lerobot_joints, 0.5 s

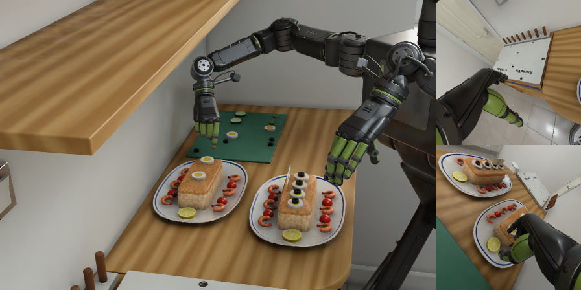R joints 89 93 -103 87 129 -68 -86, 357 -490 104, 3 -1 -100, 40 92 0, 31, tips 15 15 124, 15 78 125, 7 44 74, -10 41 66, -22 39 60. L joints 97 52 -67 125 74 -99 68, 430 177 318, 0 0 -100, -100 0 0, 96, tips 15 12 123, 21 -106 124, 4 -106 125, -13 -107 122, -28 -104 102. Torso joints 435. Base. Camera 1171 916 858, -46 -78 -43, -85 52 -4
{"right_j1.pos": 89.3, "right_j2.pos": 93.1, "right_j3.pos": -102.9, "right_j4.pos": 86.8, "right_j5.pos": 128.8, "right_j6.pos": -67.6, "right_j7.pos": -85.7, "right_grip.pos": 32, "right_thumb_x.pos": 14.6, "right_thumb_y.pos": 15.2, "right_thumb_z.pos": 124.4, "right_index_x.pos": 14.7, "right_index_y.pos": 78.1, "right_index_z.pos": 125.1, "right_middle_x.pos": 6.6, "right_middle_y.pos": 43.6, "right_middle_z.pos": 73.9, "right_ring_x.pos": -10.1, "right_ring_y.pos": 40.6, "right_ring_z.pos": 66.0, "right_little_x.pos": -21.6, "right_little_y.pos": 39.0, "right_little_z.pos": 59.5, "left_j1.pos": 96.6, "left_j2.pos": 51.6, "left_j3.pos": -66.9, "left_j4.pos": 125.1, "left_j5.pos": 74.0, "left_j6.pos": -99.1, "left_j7.pos": 68.5, "left_grip.pos": 100, "left_thumb_x.pos": 15.0, "left_thumb_y.pos": 12.0, "left_thumb_z.pos": 123.1, "left_index_x.pos": 21.1, "left_index_y.pos": -105.6, "left_index_z.pos": 124.2, "left_middle_x.pos": 4.0, "left_middle_y.pos": -106.2, "left_middle_z.pos": 125.3, "left_ring_x.pos": -12.6, "left_ring_y.pos": -106.9, "left_ring_z.pos": 121.5, "left_little_x.pos": -28.2, "left_little_y.pos": -104.4, "left_little_z.pos": 102.2, "t1.pos": 434.8, "forward.pos": 0.0, "left.pos": 0.0, "turn_left.pos": 0.0}

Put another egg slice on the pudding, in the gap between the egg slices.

{"right_j1.pos": 89.6, "right_j2.pos": 104.3, "right_j3.pos": -103.2, "right_j4.pos": 79.1, "right_j5.pos": 130.9, "right_j6.pos": -79.2, "right_j7.pos": -106.3, "right_grip.pos": 32, "right_thumb_x.pos": 14.7, "right_thumb_y.pos": 15.0, "right_thumb_z.pos": 124.4, "right_index_x.pos": 14.7, "right_index_y.pos": 77.7, "right_index_z.pos": 125.2, "right_middle_x.pos": 6.6, "right_middle_y.pos": 43.6, "right_middle_z.pos": 74.0, "right_ring_x.pos": -10.1, "right_ring_y.pos": 40.7, "right_ring_z.pos": 66.1, "right_little_x.pos": -21.4, "right_little_y.pos": 38.9, "right_little_z.pos": 59.5, "left_j1.pos": 96.8, "left_j2.pos": 51.5, "left_j3.pos": -66.8, "left_j4.pos": 124.7, "left_j5.pos": 74.2, "left_j6.pos": -99.2, "left_j7.pos": 68.2, "left_grip.pos": 100, "left_thumb_x.pos": 15.0, "left_thumb_y.pos": 11.9, "left_thumb_z.pos": 123.1, "left_index_x.pos": 21.1, "left_index_y.pos": -105.6, "left_index_z.pos": 124.2, "left_middle_x.pos": 4.0, "left_middle_y.pos": -106.2, "left_middle_z.pos": 125.3, "left_ring_x.pos": -12.6, "left_ring_y.pos": -106.9, "left_ring_z.pos": 121.5, "left_little_x.pos": -28.2, "left_little_y.pos": -104.3, "left_little_z.pos": 102.2, "t1.pos": 432.5, "forward.pos": -0.1, "left.pos": 0.1, "turn_left.pos": 0.0}
